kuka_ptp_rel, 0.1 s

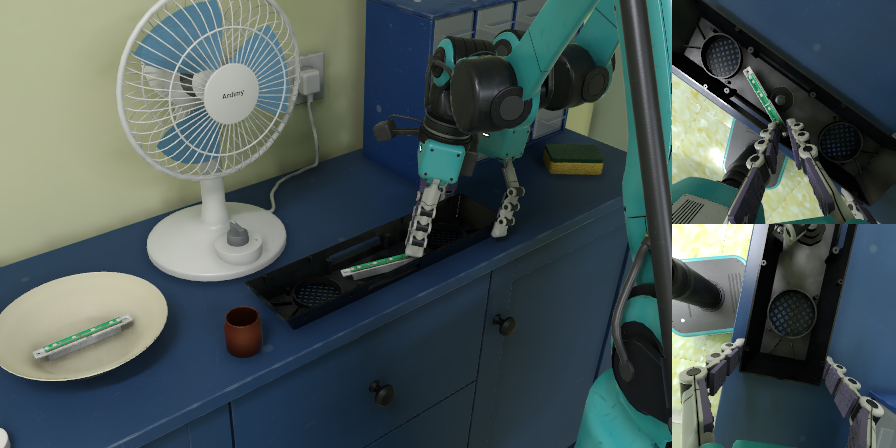R joints 26 28 157 14 92 -97, 406 -289 23, 8 23 -97, 95 -32 0, 100. L joints -44 33 141 -11 90 73, 426 -140 52, 13 13 -98, 49 -87 -5, 15. Torso joints 114. Camera 37 644 599, 48 -71 -52, -83 -56 0

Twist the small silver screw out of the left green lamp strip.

R: GRIP(95.6)
L: PTP_REL {A1 -0.01, A2 -0.45, A3 0.31, A4 0.08, A5 -0.95, A6 -5.31}
L: GRIP(20.0)
